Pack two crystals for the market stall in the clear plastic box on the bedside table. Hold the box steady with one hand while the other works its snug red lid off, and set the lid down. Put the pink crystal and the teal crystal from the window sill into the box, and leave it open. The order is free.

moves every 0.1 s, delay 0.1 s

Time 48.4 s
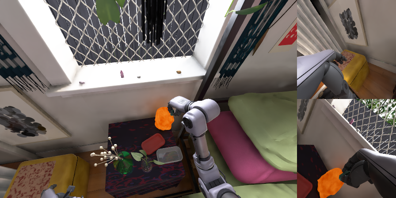C549 R530631343495598520439481577009t515535624i521557626m505560625r488543556l472540551e563646262 L399671260502598518595503470096t515516621i526391623m505390624r484391620l459394600e463654180 E479549

R493540473497480498500
R493540473498480499500
R494539473498480500500
R495540472498479500500
R497540471498479500500
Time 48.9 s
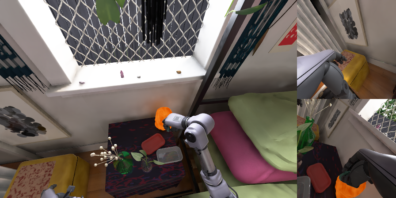C549 R525652329492599514415486551009t515535624i521557626m505560625r488543556l472540551e573650248 L399671260502598518595504470096t515516621i526391623m505390624r484391620l459394600e463654180 E479549

R498540471498480501500
R499540470499481503500
R500542469500481504500
R501543472500482504500
R501544477500486504500
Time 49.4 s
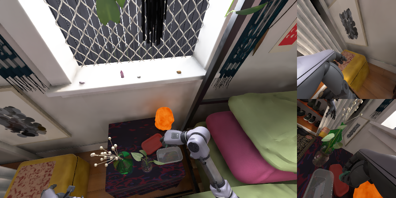C549 R524672313486599509403484518009t515535624i521557626m505560625r488543556l472540551e583651235 L399671260502598518595504470096t515516621i526391623m505390624r484391620l459394600e463654180 E479549

R501544487500492503500
R500541495500497501500
R500540499
R499536501
R500530501
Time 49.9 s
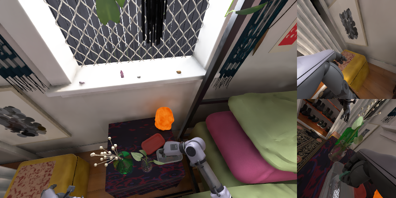C549 R524694307481598506402481505009t515535624i521557626m505560625r488543556l472540551e582652229 L399671260502598518595504470096t515516621i526391623m505390624r484391620l459394600e463654180 E479549

R500520500
R500510500
hold
hold
hold
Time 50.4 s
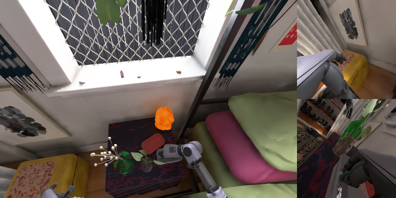C549 R524704307481598507402481505009t515535624i521557626m505560625r488543556l472540551e579652229 L399671260502598518595504470096t515516621i526391623m505390624r484391620l459394600e463654180 E479549

Rt502513496i499493498m500494498
Rt501504499i500498499m500498499
Rt500499500i500501500m500501500
hold
Ri500501500m500501500
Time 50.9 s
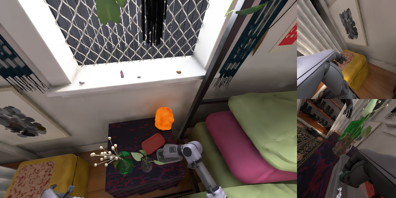C549 R524704307481598507402481505011t515534625i521558626m505561625r488543556l472540551e579652229 L399671260502598518595504470096t515516621i526391623m505390624r484391620l459394600e463654180 E479549

Rt500499500m500501500
Rt500497500i500503500m500503500
Rt500493500i501509500m500507500r500499503l500499502
Rt500491500i501511500m500509500r500499505l500499504
Rt500490500i501511500m500510500r500499505l500499505
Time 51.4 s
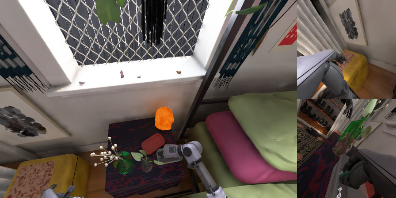C549 R524704307481598507402481505019t514530625i522562626m505566625r488543556l472540551e579652229 L399671260502598518595504470096t515516621i526391623m505390624r484391620l459394600e463654180 E479549

Rt500490500i501510500m500510500r500499505l500499505
Ri501507500r500499505l500499504
Rm500505500r500499504l500499503
Rm500502500
hold
